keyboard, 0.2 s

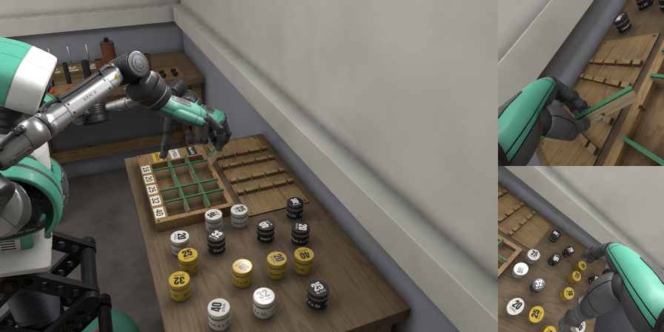R -128 453 786, 0 100 0, 94 0 34, 96, tips 15 -12 123, 24 105 124, 6 106 125, -10 40 67, -22 39 60. L -104 686 1223, 19 98 -2, -95 18 25, 1, tips 15 -38 124, 24 -54 126, 7 -55 125, -10 -42 56, -22 -42 51. Base. Camera 1642, 0 54 84, 100 1 0

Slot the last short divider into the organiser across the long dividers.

L> a27 s27 e14 j1 x1
